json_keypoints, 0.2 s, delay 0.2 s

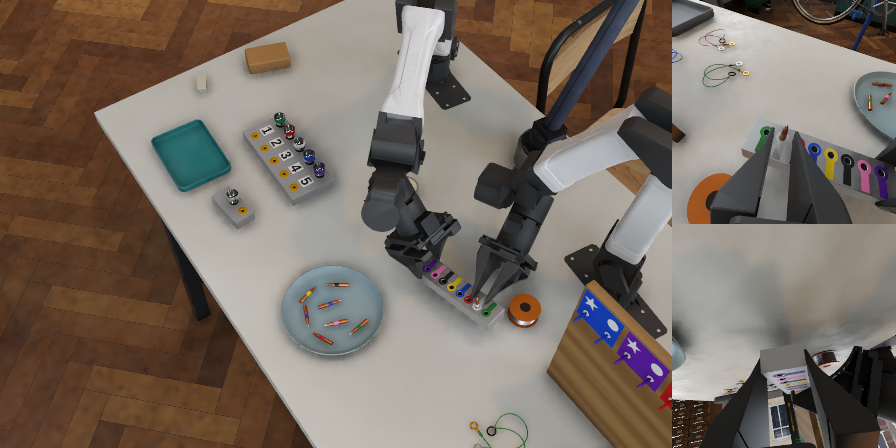R 332 126 42, -24 60 -76, -95 -30 6, 40. L 294 232 77, 73 46 -50, 48 -87 -11, 20. Camera 764 709 1162, -24 -53 -81, -89 45 -2
{"right": {"points": [361.1, 52.9, 133.1, 360.4, 134.6, 40.2, 303.5, 116.5, 44.0]}, "left": {"points": [205.6, 176.8, 136.8, 303.1, 214.8, 74.8, 284.1, 249.8, 79.1]}}

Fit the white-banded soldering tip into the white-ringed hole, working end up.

{"right": {"points": [363.4, 55.4, 137.0, 358.6, 135.9, 44.7, 311.2, 120.9, 47.5]}, "left": {"points": [176.1, 157.5, 152.7, 274.0, 194.5, 90.7, 255.2, 229.6, 94.9]}}
